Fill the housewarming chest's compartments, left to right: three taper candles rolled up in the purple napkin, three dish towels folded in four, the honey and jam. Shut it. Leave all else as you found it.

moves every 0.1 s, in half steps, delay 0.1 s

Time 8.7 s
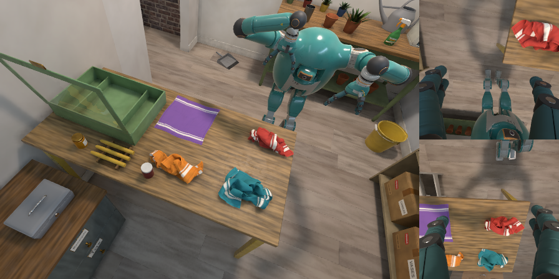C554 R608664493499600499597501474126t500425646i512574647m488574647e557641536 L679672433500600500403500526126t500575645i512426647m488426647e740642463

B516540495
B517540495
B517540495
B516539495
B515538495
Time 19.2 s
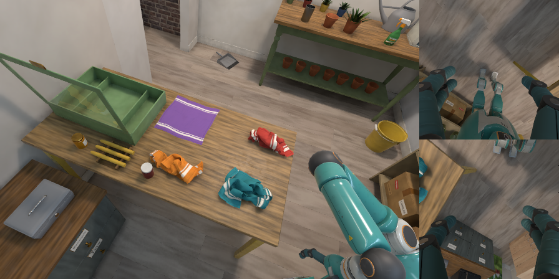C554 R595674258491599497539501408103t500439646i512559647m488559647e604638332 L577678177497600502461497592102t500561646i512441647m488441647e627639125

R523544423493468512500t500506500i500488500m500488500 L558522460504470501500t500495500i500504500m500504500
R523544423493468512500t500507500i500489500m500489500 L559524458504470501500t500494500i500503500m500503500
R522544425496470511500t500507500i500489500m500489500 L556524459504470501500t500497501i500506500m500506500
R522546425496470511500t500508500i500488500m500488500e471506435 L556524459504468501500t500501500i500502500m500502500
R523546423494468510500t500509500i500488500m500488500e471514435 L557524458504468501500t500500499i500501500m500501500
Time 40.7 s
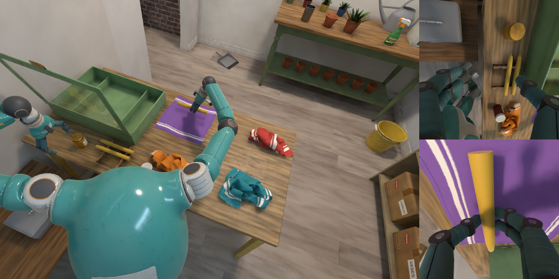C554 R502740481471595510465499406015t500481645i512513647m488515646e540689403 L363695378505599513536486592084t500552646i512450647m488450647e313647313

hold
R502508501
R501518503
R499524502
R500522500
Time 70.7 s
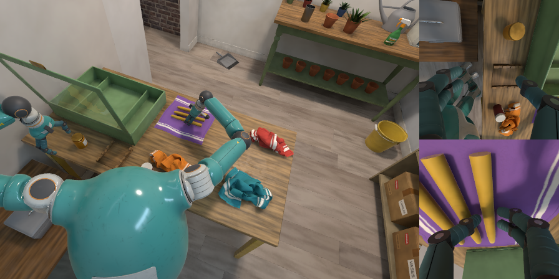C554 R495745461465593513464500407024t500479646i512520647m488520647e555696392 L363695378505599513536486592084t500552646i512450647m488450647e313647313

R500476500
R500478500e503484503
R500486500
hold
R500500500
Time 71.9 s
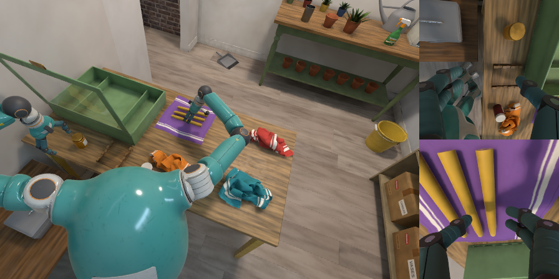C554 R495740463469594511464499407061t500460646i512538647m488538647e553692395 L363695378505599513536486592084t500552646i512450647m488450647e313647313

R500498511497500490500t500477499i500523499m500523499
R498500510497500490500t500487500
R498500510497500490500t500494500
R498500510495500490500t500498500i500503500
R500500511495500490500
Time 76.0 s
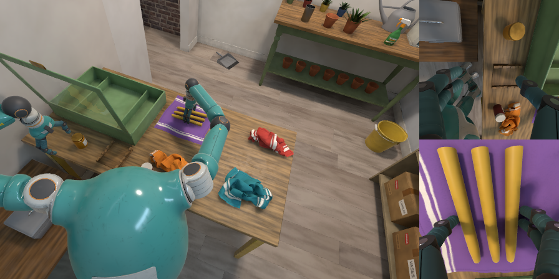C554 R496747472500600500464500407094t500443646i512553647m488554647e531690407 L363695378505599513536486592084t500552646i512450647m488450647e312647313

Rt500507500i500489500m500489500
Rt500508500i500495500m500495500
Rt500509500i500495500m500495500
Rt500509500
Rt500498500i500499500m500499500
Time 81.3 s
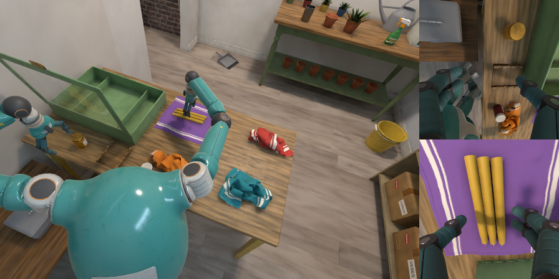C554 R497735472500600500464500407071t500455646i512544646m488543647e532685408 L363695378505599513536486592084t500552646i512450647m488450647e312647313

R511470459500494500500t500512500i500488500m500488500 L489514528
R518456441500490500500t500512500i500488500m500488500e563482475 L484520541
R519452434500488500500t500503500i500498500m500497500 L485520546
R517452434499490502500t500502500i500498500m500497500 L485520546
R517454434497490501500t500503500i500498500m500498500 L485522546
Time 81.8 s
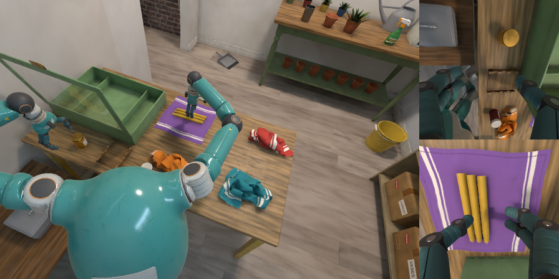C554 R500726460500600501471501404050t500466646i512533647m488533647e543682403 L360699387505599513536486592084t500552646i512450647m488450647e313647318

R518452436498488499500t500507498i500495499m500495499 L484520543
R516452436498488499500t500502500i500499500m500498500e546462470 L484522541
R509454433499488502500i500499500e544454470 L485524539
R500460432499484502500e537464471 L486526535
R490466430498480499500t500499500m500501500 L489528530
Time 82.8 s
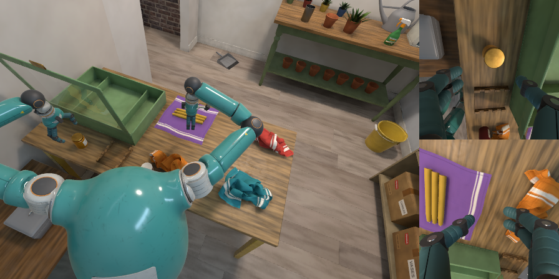C554 R497706422500600500505500400045t500468645i512530646m488531647e561668390 L354714404505599513536486592084t500552646i512450647m488450647e313652332

R479480443498480499500e501482498 L494528515
R491490473 L499512508
hold
R500500500499500502500
hold
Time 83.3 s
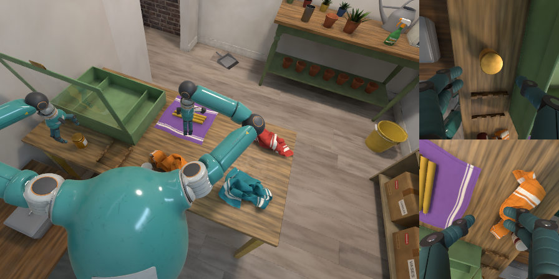C554 R494703413500600500516500401045t500468645i512530646m488531647e561664390 L353719407505599513536486592084t500552646i512450647m488450647e314654334

hold
L500522504497500501500t500497500
L502546511492500503500t500489500i500506500m500506500
L503558514490500503500t500496500i500502500m500502500
L502554511492500503500t500493500i500506500m500506500e509512531
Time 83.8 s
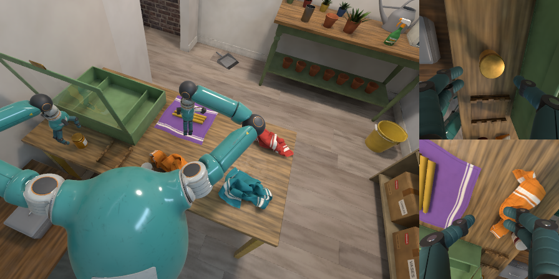C554 R494703412500600500516500401045t500468645i512530646m488531647e562664389 L354725408504599509536490593076t500546646i512453647m488453647e314656337

L502546507t500483497i500514499m500514499
L504538506t500502500i500502500m500502500
L500538504t500507500i500497500m500497500
L501536503t500511501
L499534502
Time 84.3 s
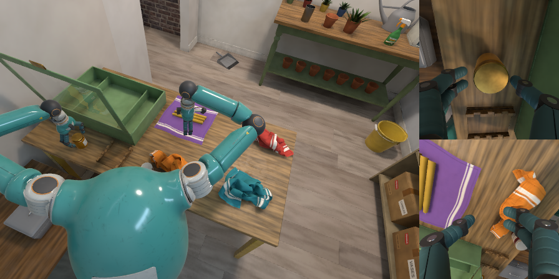C554 R494703412500600500516500401045t500468645i512530646m488531647e562664389 L354737410503600507536493593070t500544646i512457647m488457647e315659343

L501530503t500501500
L502520501
L500508500500500500500
L500500500
hold
hold
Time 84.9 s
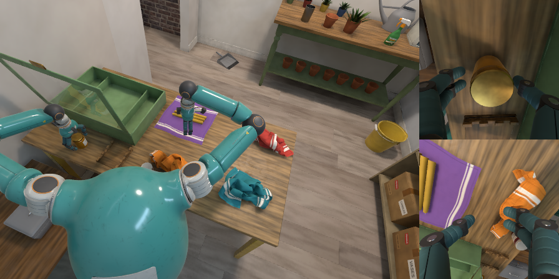C554 R494703412500600500516500401045t500468645i512530646m488531647e561664389 L354742410503600507536493593074t500546646i512455647m488455647e316662345

hold
Lt500496500i500505500m500505500
hold
Lt500496500
Lt500496500i500505500m500505500
Lt500496500i500505500m500505500
Lt500495500i500505500m500505500
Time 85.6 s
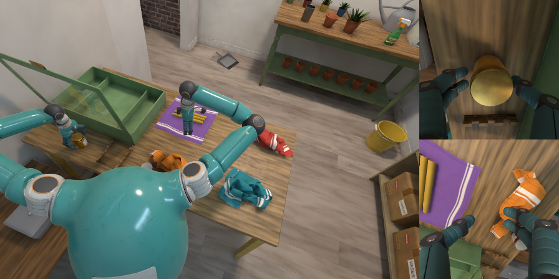C554 R494703413500600500516500401045t500468645i512530646m488531647e561664389 L354742410503600507536493593065t500542646i512460647m488460647e316662345

Lt500495500i500505500m500505500
Lt500495500i500505500m500505500
Lt500495500i500505500m500505500
Lt500500499i500505500m500505500
Li500501500m500505500
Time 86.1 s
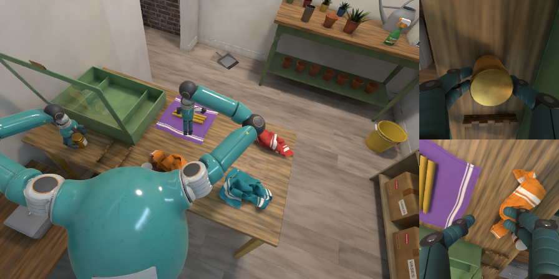C554 R494703413500600500516500401045t500468645i512530646m488531647e562664389 L354742410503600507536493593052t500536646i512467647m488467647e316662345

Lm500506500
Lt500497499i500503499m500502499
Lt500490499i500508499m500505499
Lt500483497i500512497m500510497
Lt500481496i500513497m500512497
Li500514497m500513497
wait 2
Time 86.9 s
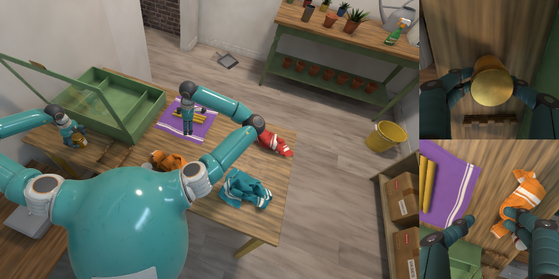C554 R494703413500600500516500401045t500468645i512530646m488531647e562664389 L354742410502600507536493593048t500535645i512469647m488472646e316662345

L499484497m500512497
L498466495
L498456493
L502456490
L505458487
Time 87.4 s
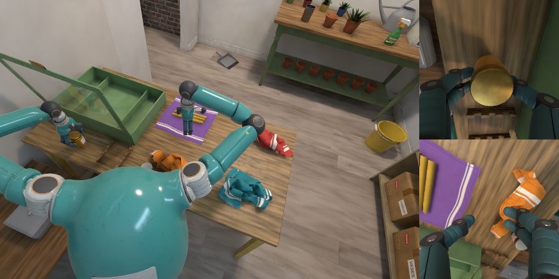C554 R494703413500600500516500401045t500468645i512530646m488531647e561664389 L354736409503600507536493593048t500535645i512469647m488472646e315660343

L511458483
L515462478
L521462474
L525462469
L528462466
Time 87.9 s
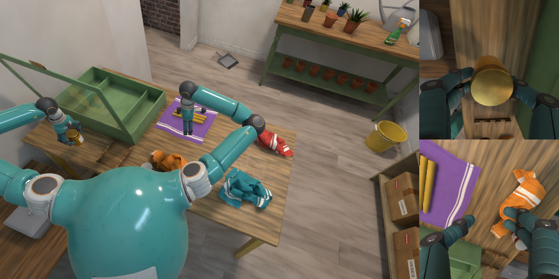C554 R494703413500600500516500401045t500468645i512530646m488531647e562664389 L358725403502600507536493593048t500535645i512469647m488472646e314656339

L531462465
L528466466
L517478477
hold
hold
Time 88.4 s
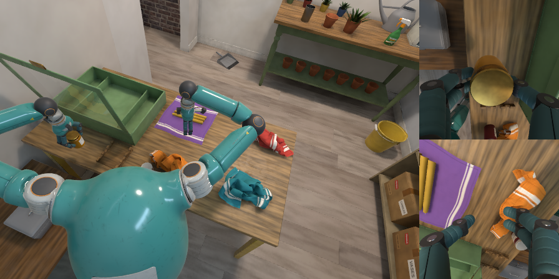C554 R494703412500600500516500401045t500468645i512530646m488531647e562664389 L364717396502600507536492593047t500535645i512469647m488472646e314653335

hold
hold
L502498501
B498498501
L500498500 B494494502
B490490503
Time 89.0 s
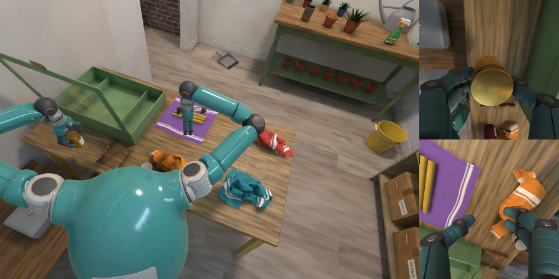C554 R494703412500600500516500401045t500468645i512530646m488531647e562664389 L364718396503600507536493593047t500535645i512469647m488472646e314653335

B485486504
B481482505
B478479506
B475476508
B472472509
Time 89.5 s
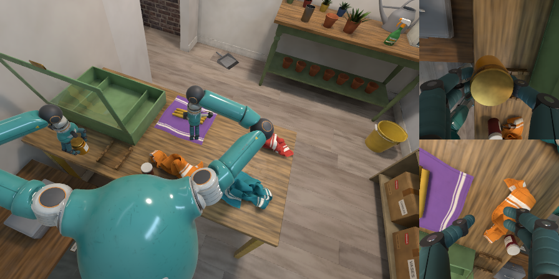C554 R503703405500600500518500402045t500468645i512530646m488531647e570664384 L373718386502600507534493594047t500535645i512469647m488472646e323653325

B468469510
B466467510
B464465511
B462463511
B461462512
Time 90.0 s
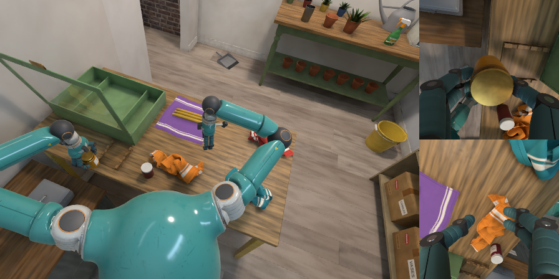C554 R519703392500600500522500402045t500468645i512530646m488531647e586664374 L390718368502600507530493595047t500535645i512469647m488472646e342653307

B460461512
B460461512
B460461512
B460461512
B461462511
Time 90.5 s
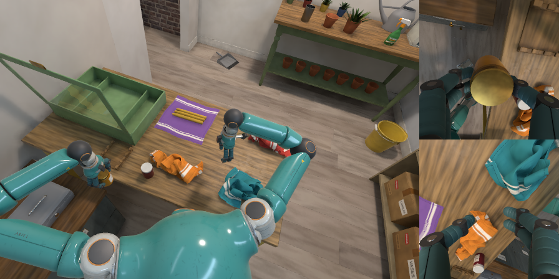C554 R539703378500600500526500403045t500468645i512530646m488531647e607664363 L412718348502600507526493596047t500535645i512469647m488472646e366653284

B463464511
B465466511
B467467510
B469470509
B472473508
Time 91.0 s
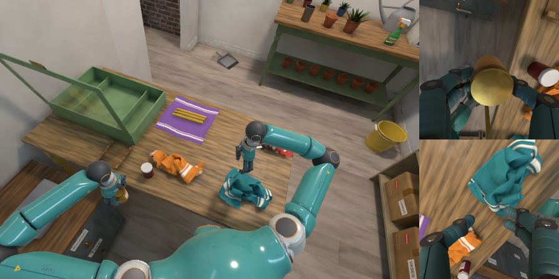C554 R558703365500600500530500405045t500468645i512530646m488531647e627664353 L432718330502600507522493597047t500535645i512469647m488472646e389653265

B475476507
B479480506
B483484505
B487488504
B491491503
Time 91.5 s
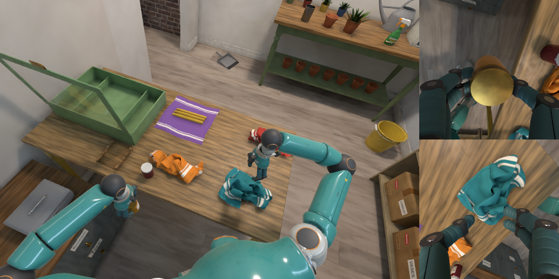C554 R570703358500600500532500405045t500468645i512530646m488531647e639664347 L444717320501600507520493598047t500535645i512469647m488472646e404653253

B495495502
hold
hold
hold
hold
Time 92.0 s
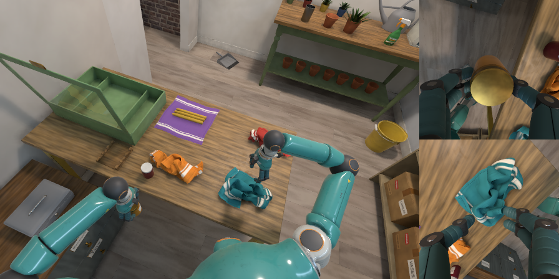C554 R571703357500600500532500405045t500468645i512530646m488531647e642664346 L446718319501600507519493598047t500535645i512469647m488472646e407653250

hold
hold
hold
L528500517500484500500
L555502536500470500500
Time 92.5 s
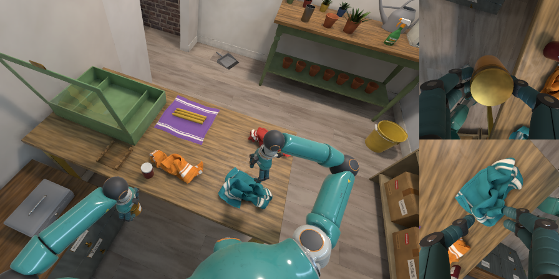C554 R571703357500600500532500405045t500468645i512530646m488531647e642664346 L446718319501600507518493598047t500535645i512469647m488472646e407653250

L568504545500464500500
L568502545500464500500
L567502543500464500500
L567502543500462500500e533498581
L567504543500462500500
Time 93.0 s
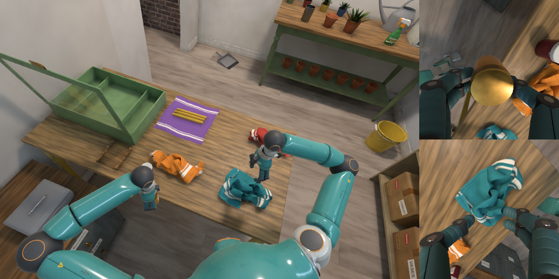C554 R571703357500600500532500405045t500468645i512530646m488531647e642664346 L464719330499600507485493599047t500535645i512469647m488472646e412655271

L567504543500462500500
L565506542501464498500
L564508540503464499500
L562514534502468501500
L559520529500474500500
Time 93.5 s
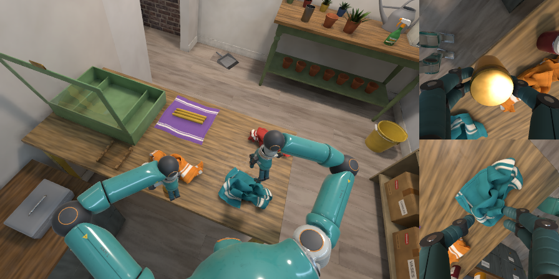C554 R571703357500600500532500405045t500468645i512530646m488531647e642664346 L482721342497600506453493588047t500535645i512469647m488472646e423656291

L556526526500478500500
L550532521500478500500
L537540514501484498500
L522544509501492498500e522520521
L509550505e509520510
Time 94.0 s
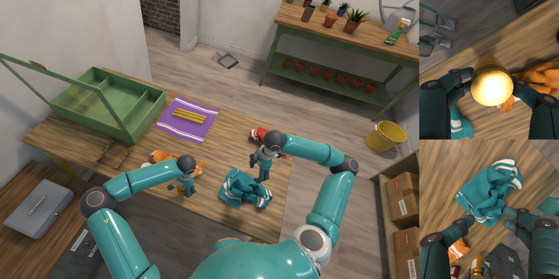C554 R571703357500600500532500405045t500468645i512530646m488531647e642664346 L495730347496600505438493578047t500535645i512469647m488472646e434661303

L504550501
L500540500
L500528500
L498518499
L500512500
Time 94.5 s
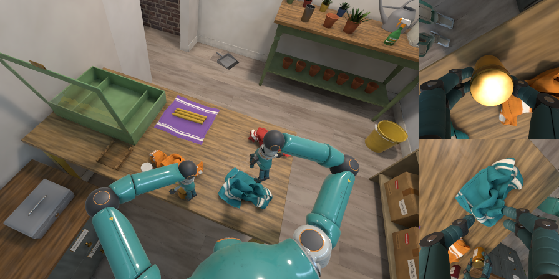C554 R571703357500600500532500405045t500468645i512530646m488531647e642664346 L496741348496600505437493578047t500535645i512469647m488472646e436667305

L500506500
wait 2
Lt500491499i500507499m500506499
L501502498t500500501i500500501m500501500
Lt500501500i500498500m500498500
Lt500502500i500497500m500497500
Lt500503500i500496500m500496500
Lt500508500i500491500m500489500
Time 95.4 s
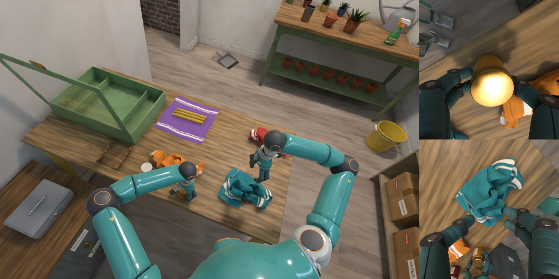C554 R571703357500600500532500405045t500468645i512530646m488531647e642664346 L496742348496600505437493578053t500538645i512467647m488469647e436668305

Lt500511500i500488500m500486500
Lt500506500
hold
hold
hold
hold
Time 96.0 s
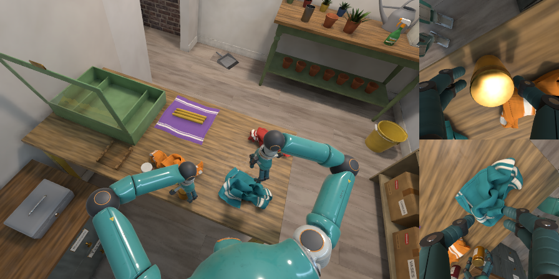C554 R571703357500600500532500405045t500468645i512530646m488531647e642664346 L496742348496600505437493578075t500547646i512455647m488455647e436668305

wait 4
R489502496 L500478500
R478502491 L500456500
R472502489 L500446500
R472502489 L498448499
R473504492 L500448500
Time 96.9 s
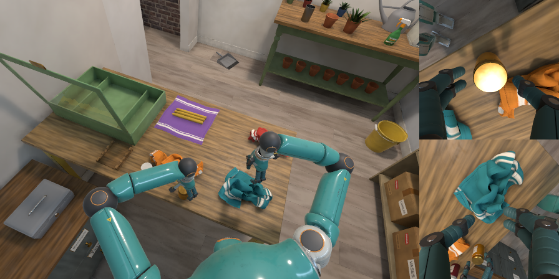C554 R567703356500600500532500405045t500468645i512530646m488531647e638665348 L496734347496600506437493578075t500547646i512455647m488455647e435664305

R471504491 L499450497
R466502489500498500500e468494516 L495450490498504499500
R461502485e466484515 L491450479498510499500
R453502482e457488518 L486452465496518499500
R448504480 L481452454496524499500
